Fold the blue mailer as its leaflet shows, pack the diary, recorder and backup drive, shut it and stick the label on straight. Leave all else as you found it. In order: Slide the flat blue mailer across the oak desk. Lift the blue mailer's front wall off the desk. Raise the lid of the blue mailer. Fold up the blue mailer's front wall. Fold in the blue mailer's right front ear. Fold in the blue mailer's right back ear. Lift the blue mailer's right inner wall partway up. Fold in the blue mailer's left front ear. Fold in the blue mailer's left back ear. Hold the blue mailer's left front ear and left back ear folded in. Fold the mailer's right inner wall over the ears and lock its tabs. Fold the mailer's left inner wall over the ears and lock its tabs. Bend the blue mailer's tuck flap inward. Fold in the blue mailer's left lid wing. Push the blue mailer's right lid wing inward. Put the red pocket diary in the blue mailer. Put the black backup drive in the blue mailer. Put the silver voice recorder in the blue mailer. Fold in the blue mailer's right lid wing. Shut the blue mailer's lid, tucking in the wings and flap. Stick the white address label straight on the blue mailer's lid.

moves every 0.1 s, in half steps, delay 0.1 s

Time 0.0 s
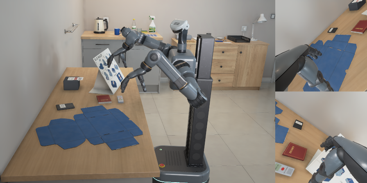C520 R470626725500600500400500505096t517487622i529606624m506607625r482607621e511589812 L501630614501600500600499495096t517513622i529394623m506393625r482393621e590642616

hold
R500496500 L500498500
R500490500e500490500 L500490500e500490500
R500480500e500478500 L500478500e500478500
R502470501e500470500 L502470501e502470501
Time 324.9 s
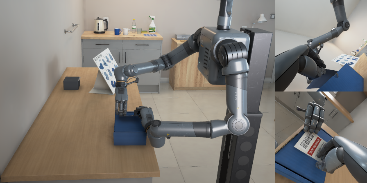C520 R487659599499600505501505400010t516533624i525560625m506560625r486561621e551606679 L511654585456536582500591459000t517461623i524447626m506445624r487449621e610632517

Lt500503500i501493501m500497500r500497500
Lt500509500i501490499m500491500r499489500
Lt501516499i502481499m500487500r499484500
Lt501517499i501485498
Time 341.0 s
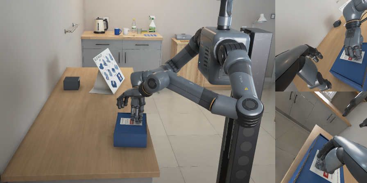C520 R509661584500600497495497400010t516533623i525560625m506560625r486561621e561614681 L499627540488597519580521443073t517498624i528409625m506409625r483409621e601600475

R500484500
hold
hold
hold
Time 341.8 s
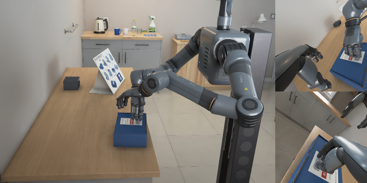C520 R509659584500600497495497400010t517533624i525560625m506560625r486561621e560614681 L499627540488597519580521443073t517498624i528409625m506409625r483409621e601600475

L503500499
hold
hold
R500498500i500501500
R502490501t500494500i501506500m500506500r499506500
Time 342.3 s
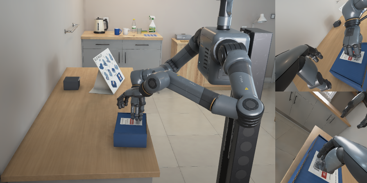C520 R509659584500600497495497400010t517533624i525560625m506560625r486561621e560614681 L499627540488597519580521443073t517498624i528409625m506409625r483409621e602600475

R504480505t500488500i501512500m500512500r499510500
R505470515499506502500t500484500i501516500m500513500r499515500
R501460524497514501500t500482500i502517500m500514500r499516500
R496460536496522499500t500482500i502517500m500516500r499514501
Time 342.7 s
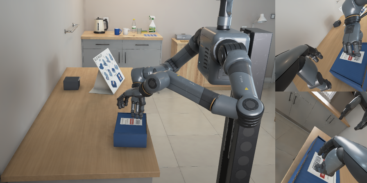C520 R509655585499600496493496400032t517523624i526571625m506571625r485571621e561613683 L499627539488597519580521443073t517498624i528409625m506409625r483409621e602600475

R490464544493530500500t500485500i501514500m500517500r499515500
R487466549491534499500
R485466548491534499500
R485466548493534500500
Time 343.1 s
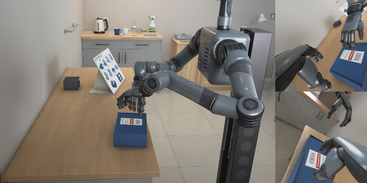C520 R507646594498600491472491404069t517504624i527590625m506590625r484589621e568612690 L499627540488597519580521443073t517498624i528409625m506409625r483409621e602600475

R484468550493536500500r500501500
R485468548493536500500
R487466549493536500500
R486466551493536500500
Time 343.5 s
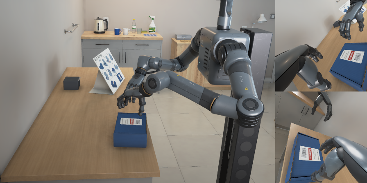C520 R504639604495599486448486416072t516502624i528591625m506591625r483591621e577612696 L499627540488597519580521443073t517498624i528409625m506409625r483409621e602600475

R485468548493536500500
R487468546493534500500
R488470544493532500500
R489478536494526501500
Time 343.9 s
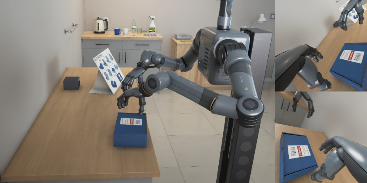C520 R501632615491598482428481434072t516502624i528591625m506591625r483591621e585613699 L499627540488597519580521443073t517498624i528409625m506409625r483409621e602600475

R493484522497518501500
R495492511
R498498503500502500500
R500500500
